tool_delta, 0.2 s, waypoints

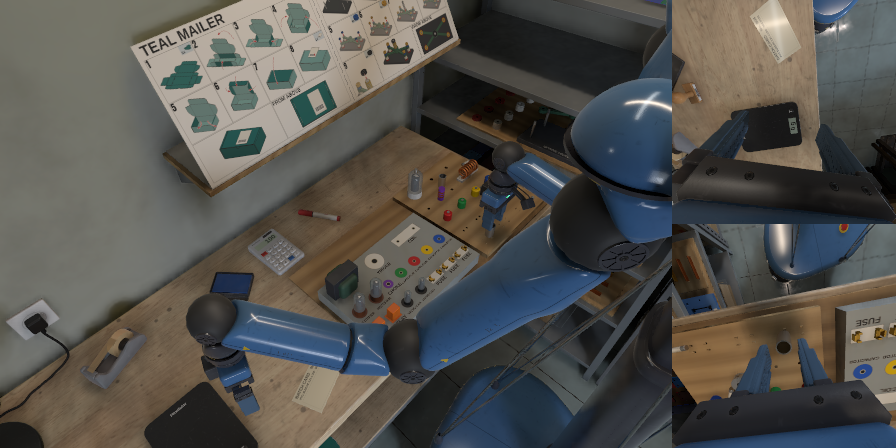R 367 976 902, 0 100 0, -72 0 -69, 39. L -231 835 387, 0 100 0, 40 0 -92, 94. Base. Camera 1880, -5 73 68, 100 7 0

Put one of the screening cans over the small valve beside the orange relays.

R500500515 B500500500
